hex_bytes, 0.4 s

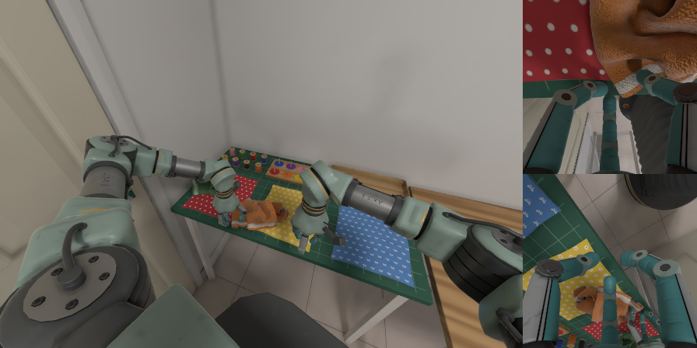R 129 524 323, 0 100 0, -100 0 -10, 31, tips 0 -24 146, 20 12 147, -20 12 147. L -128 631 483, 0 100 0, 100 0 10, 29, tips 0 45 147, 10 -6 147, -10 -6 147. Base. Head 37 39. Camera 1441, 0 63 77, 100 0 0

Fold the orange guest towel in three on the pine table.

800800800800800800C898008008008008008008008008008027FD857800800800CA9800800800800800800800800800800800800800800
